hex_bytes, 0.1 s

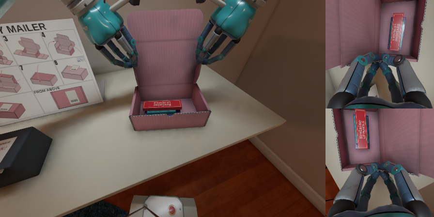R 109 127 312, -39 90 19, 66 13 74, 6, tips 0 -10 125, 9 0 124, 0 9 121, -7 0 122. L -92 126 301, 37 90 22, 73 -13 -67, 6, tips 0 11 125, 10 0 124, 0 -8 122, -5 0 121. Base. Head 2 46. Camera 312, -2 72 69, 100 3 0

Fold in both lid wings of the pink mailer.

7D981D7E181C7FC6FFF5E8007E580181C8008028008198017E68007F47DE7E97E37E87FC8D8F5480081C80181B8008018007F17F47E8800800800800800800800
